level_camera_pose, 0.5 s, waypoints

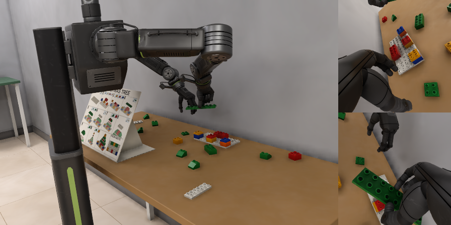R 112 338 1330, -10 99 -4, 31 7 95, 17, tips 14 18 92, 15 57 92, 6 38 53, -8 36 47, -18 35 42. L 56 395 1515, 1 100 0, -75 0 66, 56, tips 13 -5 105, 20 -74 105, 5 -74 105, -8 -34 56, -17 -33 50. Base. Camera 506, -2 25 97, 100 8 0
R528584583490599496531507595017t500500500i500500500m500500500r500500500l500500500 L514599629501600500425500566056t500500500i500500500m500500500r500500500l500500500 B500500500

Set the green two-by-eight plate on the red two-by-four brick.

R545605596486599502574509566002t500511495i502487494r500499500 Li500501500r499500500l499500500
